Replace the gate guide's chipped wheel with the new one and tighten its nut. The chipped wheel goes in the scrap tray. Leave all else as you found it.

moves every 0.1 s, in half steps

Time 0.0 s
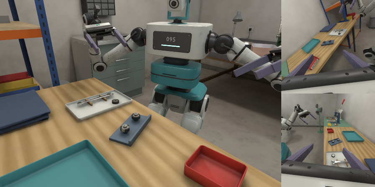C525 R469539458551543425415509448128e435580537 L584547387411546495509527596128e662571438

hold
R500494500 L500494500
R500480500e500480500 L500480500e500482500
R500464500e502464500 L500464500e500464500
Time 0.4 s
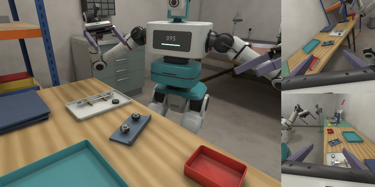C525 R469535458551542425415509448128e434578537 L583544387411545495509527596128e662570438

R500454500e500454500 L500454500e500454500
R500452500e496452499 L500452500e502452498
R500452500e496454499 L500454500e502454498
R500462500e502462500 L500462500e500462502
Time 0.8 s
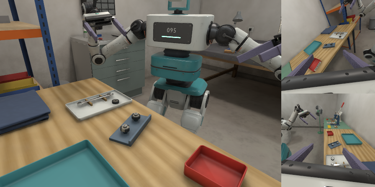C525 R469525458551542425415509448128e434567537 L584533387411546495509527596128e662559438

R500480500e508480503 L500478500e497478504
hold
L500502500
hold
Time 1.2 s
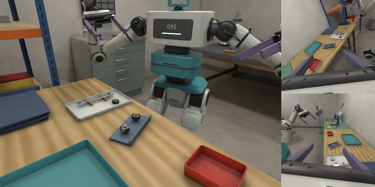C525 R469524458551543425415509448128e435565537 L584532387411546495509527596128e662557438

hold
hold
B505500504
B518500513
B533501524
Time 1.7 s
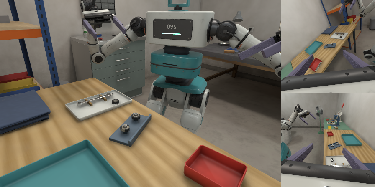C525 R469523455552542426416508446128e433565532 L584532386411545493507528596128e662557437

B546501532
R501502496 L500502498 B551502536
B550502536
L502500500 B541501530
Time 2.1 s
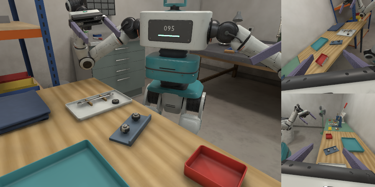C525 R466524426559543432422509438128e423565501 L588532370412546484497527596128e660557430

B527500519
L497498504 B510500507
hold
R499498504 L502498502
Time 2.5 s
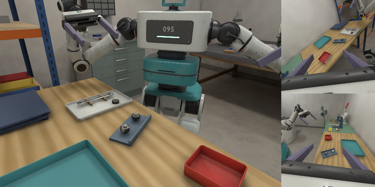C525 R466524417562543434424509435128e420565490 L590532365413546482494527596128e659557427

hold
hold
hold
hold
R500504500500498502500 L498502500
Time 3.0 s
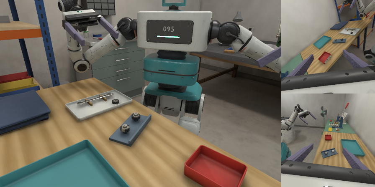C525 R466524418561543434424508435128e420565490 L590532365413546482494527596128e659557427

R498510502499496510487 L492504501500498500496
R491530505498488528500 L473512504502496498500
R487552508498478548469e474464529 L452522510505492495490
R480574511497466564500e463442552 L423538514505488493500
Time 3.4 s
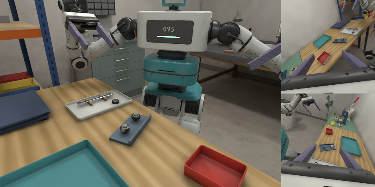C525 R464532419556557440433488426097e417561493 L582536366415548479490526596118e659558428

R476588515498454574477e461428551 L401548519505484491491
R474594517502446577500e467424534 L386554521507482491500
R471592518506442573482e474430515 L386554521509484491496
R476574517506448557500e484450498 L406544524509490495500
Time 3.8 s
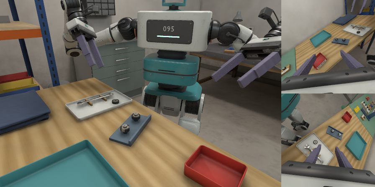C525 R458552422537584461482465408061e410546500 L558547371422556472481521596106e661553427

R482556514509458540500e489466490 L426532522508494499500e513442478
R485546510510462534500e492470487 L437526522508498501500e511432475
R483548510510462534482e494472485 L438528524510500501500e491466462
R482556512514454534500e495474477 L429534531514502502500e457532446
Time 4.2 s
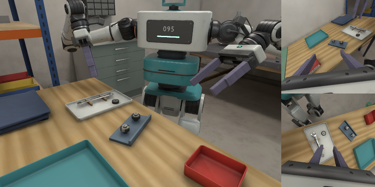C525 R454563425522595476519472406043e408539498 L544554376422558475479514597106e662542421

R480564513517446537500e496474467 L414536541518506504500e430572438
R478564513520444535488e499474464 L405540546522500501500e408576431
R480558515522446531500e501474462 L401546549527488494500e381572424
R484542512519460523500e500478468 L401550543528470486497e351562420
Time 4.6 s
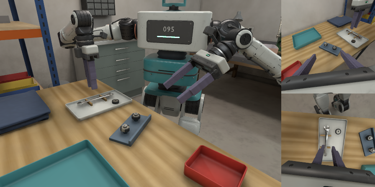C525 R450576428503600497560495420031e408533490 L523564386425563482474497597106e642558405

R491524507511480512500e500486484 L411550531525448477500e317544421
R496510503503492504500e501492496 L422544522518430474500e296514428
L427540518509420477500e289480446
L433536515502418482500e303450464
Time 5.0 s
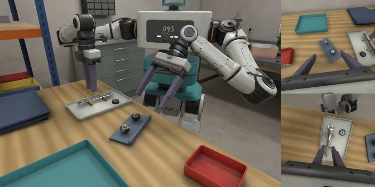C525 R449578428500600500564500423031e408531488 L506573390453577457428495570106e600561390

L448528513497430490500e343440483
L462520511495448495500e390440493
L479512507496470499500e440454496
L492506503500488500500e478478497
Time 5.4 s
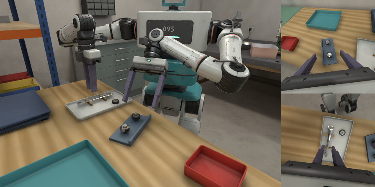C525 R449578428500600500564500423031e408531488 L499577392473576441409501542103e574549388

Le498494498
hold
hold
hold
hold
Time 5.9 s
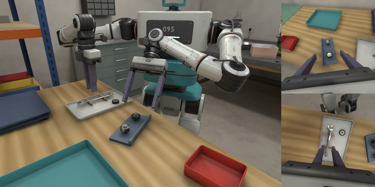C525 R449578428500600500564500423031e408531488 L499577392473577442409500542103e574548387

L500500502
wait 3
R500502500 L500504500e500492498
R500508500 L500510500e505488495
R500522502 L502524500498500502500e509488493
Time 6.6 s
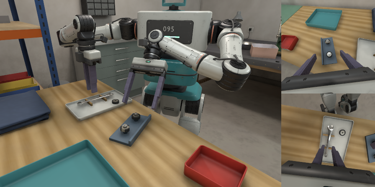C525 R449579428500600500564500423031e408531488 L499578392473577442409500542103e574547387

R499536504 L502538502e511486491
R499544504500502500500 L502548502e509488493
R499546504 L502548500e509492495
R500536502 L500542500e504492497
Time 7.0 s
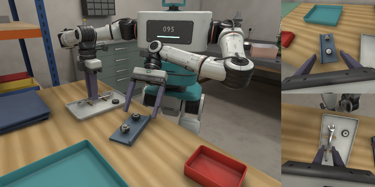C525 R449589429500600500564500423031e408534490 L499588392473576441409500542103e576545385

R500524500 L500530502e503490496
R500514500 L500518502e498490498
L500508500e501488496
Le498490498
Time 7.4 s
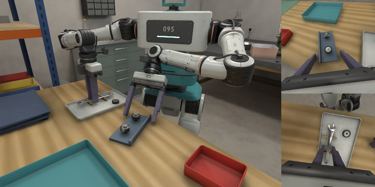C525 R449591429500600500564500423031e408535491 L499592392473576441409500542103e576542385

hold
R500500500 L500500500
R500500500500500500469 L500500500500500500460
L500500500500500500460
L500500500500500500460
